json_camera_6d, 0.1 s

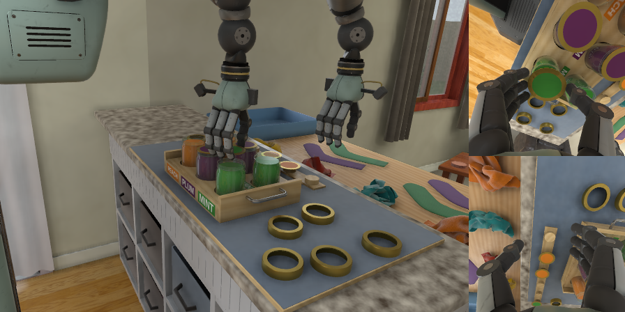R 261 -52 874, -4 94 33, -73 20 -66, 79, tips 0 -49 145, 23 47 147, 0 48 147, -23 47 147. L -6 -21 787, -5 95 32, 52 -25 81, 62, tips 0 41 145, 23 -37 147, 0 -39 147, -23 -37 147. Camera 399, 4 -94 -34
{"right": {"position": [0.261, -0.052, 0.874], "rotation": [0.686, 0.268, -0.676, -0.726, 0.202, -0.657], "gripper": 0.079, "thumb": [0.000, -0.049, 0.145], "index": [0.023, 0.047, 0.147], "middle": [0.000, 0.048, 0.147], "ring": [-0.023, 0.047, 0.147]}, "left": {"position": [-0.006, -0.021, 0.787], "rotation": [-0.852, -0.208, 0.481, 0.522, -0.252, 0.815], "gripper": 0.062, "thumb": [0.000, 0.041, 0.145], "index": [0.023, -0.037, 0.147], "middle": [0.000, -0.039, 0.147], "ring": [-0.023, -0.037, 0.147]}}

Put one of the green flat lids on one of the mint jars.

{"right": {"position": [0.261, -0.052, 0.874], "rotation": [0.686, 0.267, -0.676, -0.726, 0.202, -0.657], "gripper": 0.079, "thumb": [0.000, -0.050, 0.145], "index": [0.023, 0.047, 0.147], "middle": [0.000, 0.048, 0.147], "ring": [-0.023, 0.048, 0.147]}, "left": {"position": [-0.005, -0.012, 0.788], "rotation": [-0.852, -0.206, 0.482, 0.522, -0.249, 0.816], "gripper": 0.048, "thumb": [0.000, 0.038, 0.145], "index": [0.023, -0.037, 0.147], "middle": [0.000, -0.036, 0.147], "ring": [-0.023, -0.037, 0.147]}}
